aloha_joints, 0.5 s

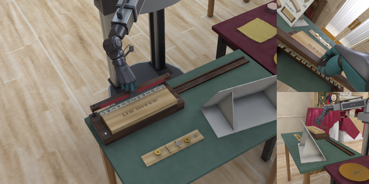R joints 47 79 74 32 -57 -60, 531 -380 140, -1 0 -100, 100 2 -1, 20, tips 14 38 122, 22 73 124, 2 73 126, -9 31 78, -18 32 70. Torso joints 696. Base. Camera 1643 -859 1334, -64 30 -71, 48 87 -7
[0.819, 1.380, 0.074, 0.557, -0.996, -1.050, 0.21, 0.014, 0.038, 0.122, 0.022, 0.073, 0.124, 0.002, 0.073, 0.126, -0.009, 0.031, 0.078, -0.018, 0.032, 0.070, 0.696, 0.000, 0.000, 0.000]

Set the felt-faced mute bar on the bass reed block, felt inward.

[0.842, 1.366, 0.067, 0.601, -0.985, -1.096, 0.05, 0.014, 0.052, 0.117, 0.022, 0.068, 0.124, 0.003, 0.064, 0.125, -0.008, 0.031, 0.078, -0.018, 0.032, 0.070, 0.696, 0.000, 0.000, 0.000]
